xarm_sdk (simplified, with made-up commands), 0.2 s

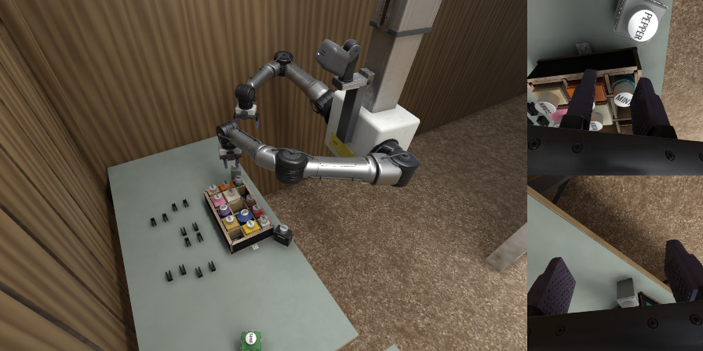R 379 -420 173, 0 0 -100, -85 52 0, 94. L 530 -190 144, 0 0 -100, -98 21 0, 38. Camera 727 715 961, -26 -67 -70, -93 36 0
right.set_servo_cartesian([379.3, -419.5, 173.1, 179.9, -0.2, -121.5])
right.set_gripper_position(850)
left.set_servo_cartesian([529.9, -189.9, 144.4, 180.0, 0.1, -102.1])
left.set_gripper_position(342)

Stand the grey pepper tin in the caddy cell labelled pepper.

right.set_servo_cartesian([379.5, -419.3, 173.1, 179.9, -0.2, -121.5])
left.set_servo_cartesian([511.4, -213.0, 130.4, 180.0, 0.1, -109.1])
left.set_gripper_position(433)
